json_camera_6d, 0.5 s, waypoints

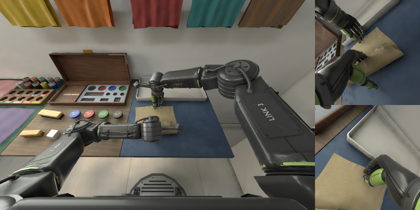R -17 8 673, 0 87 49, -1 -49 87, 5, tips 15 36 124, 21 57 125, 4 57 125, -12 58 122, -28 60 109. L -11 138 559, 0 68 73, 6 73 -68, 93, tips 15 7 125, 21 -101 125, 4 -101 125, -13 -101 121, -27 -99 105. Base. Head 0 49. Camera 1329, 0 -66 -75
{"right": {"position": [-0.017, 0.008, 0.673], "rotation": [-1.000, 0.000, -0.008, -0.007, -0.488, 0.873], "gripper": 0.005, "thumb": [0.015, 0.036, 0.124], "index": [0.021, 0.057, 0.125], "middle": [0.004, 0.057, 0.125], "ring": [-0.012, 0.058, 0.122], "little": [-0.028, 0.060, 0.109]}, "left": {"position": [-0.011, 0.138, 0.559], "rotation": [0.998, -0.041, 0.041, 0.058, 0.732, -0.679], "gripper": 0.093, "thumb": [0.015, 0.007, 0.125], "index": [0.021, -0.101, 0.125], "middle": [0.004, -0.101, 0.125], "ring": [-0.013, -0.101, 0.121], "little": [-0.027, -0.099, 0.105]}, "base": [0.000, 0.000, 0.000], "head": [0.002, 0.850]}

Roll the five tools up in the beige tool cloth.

{"right": {"position": [-0.017, 0.008, 0.674], "rotation": [-1.000, -0.001, -0.007, -0.006, -0.488, 0.873], "gripper": 0.009, "thumb": [0.015, 0.035, 0.124], "index": [0.021, 0.064, 0.127], "middle": [0.004, 0.057, 0.125], "ring": [-0.012, 0.058, 0.122], "little": [-0.028, 0.060, 0.109]}, "left": {"position": [-0.010, 0.142, 0.557], "rotation": [0.998, -0.040, 0.041, 0.057, 0.727, -0.685], "gripper": 0.089, "thumb": [0.015, 0.007, 0.125], "index": [0.021, -0.099, 0.126], "middle": [0.004, -0.097, 0.126], "ring": [-0.013, -0.101, 0.121], "little": [-0.028, -0.100, 0.105]}, "base": [0.000, 0.000, 0.000], "head": [0.002, 0.850]}
